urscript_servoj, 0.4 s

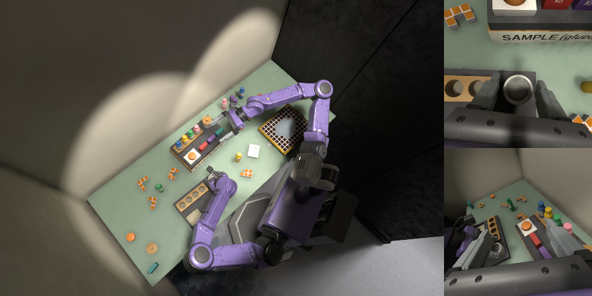R joints 132 72 60 126 110 33 -15, 499 -117 259, 48 75 -45, 80 -58 -11, 94. L joints 118 37 61 132 49 64 58, 433 41 72, 46 -25 -85, -47 -88 0, 61. Torso joints 705. Base. Camera 264 386 1444, 14 -34 -93, -87 -48 5
servoj([2.3105, 1.2579, 1.0441, 2.1980, 1.9168, 0.5800, -0.2614]) # right
rq_move(0) # right
servoj([2.0642, 0.6519, 1.0633, 2.3099, 0.8603, 1.1225, 1.0132]) # left
rq_move(88) # left
set_torso([0.705])
set_base([0.000, 0.000, 0.0000])

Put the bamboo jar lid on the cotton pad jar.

servoj([2.3100, 1.2587, 1.0443, 2.1975, 1.9177, 0.5806, -0.2631]) # right
servoj([2.2035, 0.9266, 0.9725, 2.3686, 0.9175, 1.2142, 0.9080]) # left
set_base([0.000, 0.000, 0.0004])
